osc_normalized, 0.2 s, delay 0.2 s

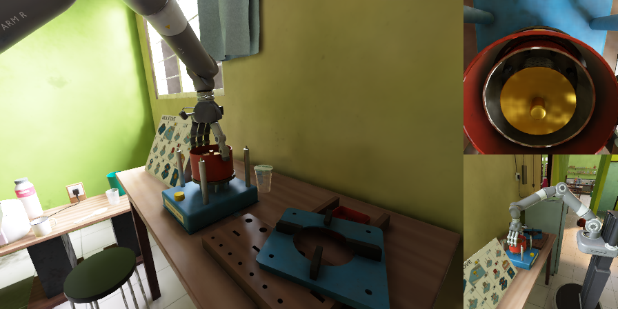R 690 125 205, 0 0 -100, 15 99 0, 152, tips 0 -92 176, 30 78 178, 0 85 179, -30 78 178. Base. Camera 233 -449 400, 67 69 -28, 70 -71 -7

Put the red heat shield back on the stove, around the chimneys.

[-0.002, 0.004, -0.008, 0.000, 0.000, 0.000, -0.83, 0.000, 0.000, 0.000, 0.000, 0.000, 0.000, 0.000, 0.000, 0.000, 0.000, 0.000, 0.000, 0.000, 0.000, 0.000]
